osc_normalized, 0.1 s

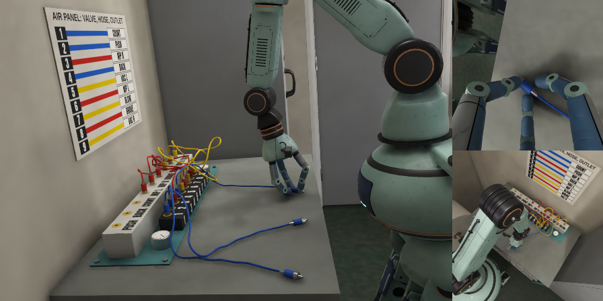R 278 -40 869, -28 5 -96, 94 -18 -28, 24, tips 0 -19 146, 18 11 147, -18 10 147. Base. Camera 253 1000 1271, 18 -95 -26, -98 -16 -11

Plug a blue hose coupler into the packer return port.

[0.000, 0.000, 0.000, 0.000, 0.000, 0.000, 0.65, 0.000, -0.006, 0.003, 0.000, 0.000, 0.000, 0.000, 0.000, 0.000, 0.000, 0.000, 0.000]
